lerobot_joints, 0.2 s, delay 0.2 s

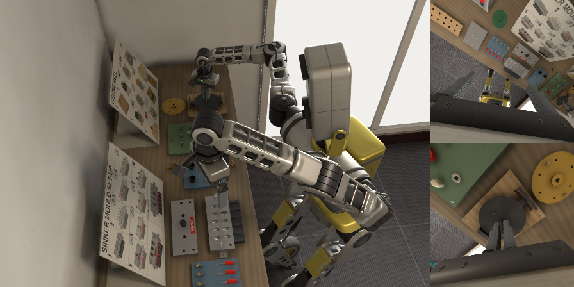R joints 87 121 -98 86 -88 80 105, 132 -669 886, 0 0 -100, 63 -77 0, 7. L joints 143 -4 -123 35 -32 115 -143, 446 40 1303, 0 0 -100, 0 -100 0, 110. Torso joints 390. Base. Camera 689 600 2166, -28 -59 -76, -89 45 -3
{"right_j1.pos": 87.5, "right_j2.pos": 121.1, "right_j3.pos": -98.3, "right_j4.pos": 85.9, "right_j5.pos": -88.2, "right_j6.pos": 79.7, "right_j7.pos": 105.4, "right_grip.pos": 7, "left_j1.pos": 142.8, "left_j2.pos": -4.1, "left_j3.pos": -123.0, "left_j4.pos": 35.4, "left_j5.pos": -31.8, "left_j6.pos": 115.3, "left_j7.pos": -143.0, "left_grip.pos": 100, "t1.pos": 389.8, "forward.pos": 0.0, "left.pos": 0.0, "turn_left.pos": 0.0}

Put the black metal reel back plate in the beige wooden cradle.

{"right_j1.pos": 87.4, "right_j2.pos": 121.0, "right_j3.pos": -98.8, "right_j4.pos": 85.4, "right_j5.pos": -87.8, "right_j6.pos": 79.2, "right_j7.pos": 107.3, "right_grip.pos": 0, "left_j1.pos": 142.9, "left_j2.pos": -4.1, "left_j3.pos": -123.0, "left_j4.pos": 35.5, "left_j5.pos": -31.8, "left_j6.pos": 115.3, "left_j7.pos": -143.0, "left_grip.pos": 100, "t1.pos": 389.9, "forward.pos": 0.0, "left.pos": 0.0, "turn_left.pos": 0.0}
